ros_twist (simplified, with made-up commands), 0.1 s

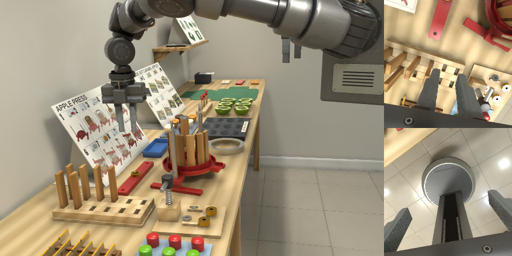R 281 -61 365, 0 0 -100, 0 -100 0, 110. L 590 409 223, 0 -1 -100, -91 -42 0, 24. Base. Camera -88 1142 511, 51 -81 -29, -85 -53 -5

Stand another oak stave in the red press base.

right_twist: {linear: {x: 0.000, y: 0.000, z: 0.000}, angular: {x: 0.00, y: 0.00, z: 0.00}}
right_gripper: {position: 0.110}
left_twist: {linear: {x: 0.016, y: 0.178, z: -0.130}, angular: {x: 0.04, y: -0.05, z: -0.23}}
left_gripper: {position: 0.024}
cmd_vel: {linear: {x: 0.000, y: 0.000}, angular: {z: 0.00}}
